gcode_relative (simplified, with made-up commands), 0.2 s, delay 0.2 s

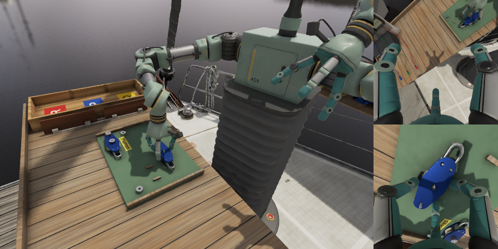R 467 -207 899, -2 2 -100, 96 -29 -3, 62, tips 0 -46 147, 32 20 146, -29 17 146. L 358 182 1256, 52 -28 -81, -39 -92 7, 142, tips 0 82 147, 71 -41 147, -71 -41 147. Base. Camera 870 279 1465, -62 -54 -57, -68 73 5

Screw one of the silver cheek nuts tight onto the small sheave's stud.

T1 G91 G1 X-0.1 Y-0.1 Z8.7 A0.0 B0.0 C0.0 S85.0
T1 M100 (thumb) 0.0 4.4 -0.1
T1 M100 (middle) 0.1 0.6 1.0
